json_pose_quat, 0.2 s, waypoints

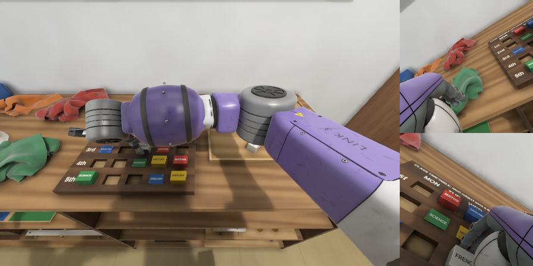R 533 113 842, 1 4 -100, 97 -24 0, 25, tips 14 25 124, 24 65 126, 6 66 125, -10 43 56. L 300 474 993, 0 0 -100, -100 0 0, 96, tips 15 12 123, 21 -106 124, 4 -106 125, -13 -107 122. Base. Head -10 44. Camera 194 -15 1208, 70 -13 -70, -18 -98 0
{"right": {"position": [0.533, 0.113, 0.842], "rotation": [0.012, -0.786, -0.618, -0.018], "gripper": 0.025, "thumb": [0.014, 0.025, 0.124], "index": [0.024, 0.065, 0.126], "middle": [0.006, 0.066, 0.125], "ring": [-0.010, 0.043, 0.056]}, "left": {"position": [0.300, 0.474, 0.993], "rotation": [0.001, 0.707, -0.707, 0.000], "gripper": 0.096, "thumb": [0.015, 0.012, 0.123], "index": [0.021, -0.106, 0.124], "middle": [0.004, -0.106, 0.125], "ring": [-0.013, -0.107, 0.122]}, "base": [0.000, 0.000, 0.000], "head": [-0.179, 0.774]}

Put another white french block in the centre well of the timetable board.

{"right": {"position": [0.533, 0.113, 0.841], "gripper": 0.023, "thumb": [0.015, 0.025, 0.124], "index": [0.024, 0.065, 0.125], "ring": [-0.010, 0.042, 0.056]}}
